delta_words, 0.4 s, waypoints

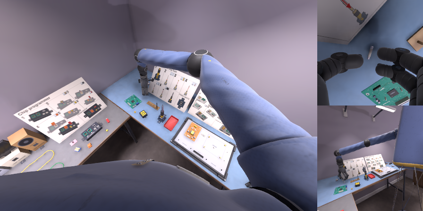R -123 754 693, 0 100 -4, 5 -4 -100, 20, tips 0 -23 159, 15 20 160, -15 20 160. Base. Head 14 54. Camera 1576, 0 81 58, 100 0 0

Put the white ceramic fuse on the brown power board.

R left 4 down 43 near 4 ccw 5 open 1t500500500i500500500m500500500 B500500500
